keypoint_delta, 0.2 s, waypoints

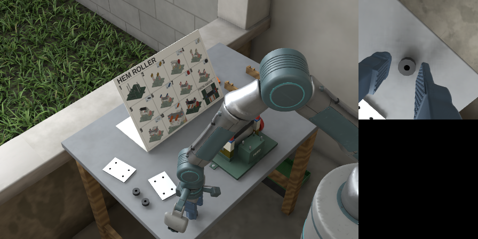R 5 1157 712, 1 100 0, -38 1 -93, 38. Base. Camera 1189, -2 72 70, 100 3 0

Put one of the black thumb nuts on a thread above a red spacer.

R501513503500501499500501499 B500500500
